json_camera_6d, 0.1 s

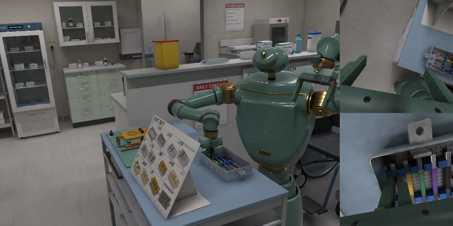R 196 228 1444, 0 96 27, 92 -11 37, 7. L 494 -41 1049, -35 94 6, -50 -24 83, 110. Base. Camera 679, -5 -96 -29
{"right": {"position": [0.196, 0.228, 1.444], "rotation": [-0.387, -0.246, 0.888, 0.922, -0.108, 0.372], "gripper": 0.007}, "left": {"position": [0.494, -0.041, 1.049], "rotation": [-0.795, -0.260, -0.549, -0.499, -0.236, 0.834], "gripper": 0.110}, "base": [0.000, 0.000, 0.000]}

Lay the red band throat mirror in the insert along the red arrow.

{"right": {"position": [0.196, 0.228, 1.444], "rotation": [-0.387, -0.246, 0.889, 0.922, -0.109, 0.372], "gripper": 0.022}, "left": {"position": [0.494, -0.041, 1.049], "rotation": [-0.795, -0.260, -0.549, -0.499, -0.236, 0.834], "gripper": 0.110}, "base": [0.000, 0.000, 0.000]}
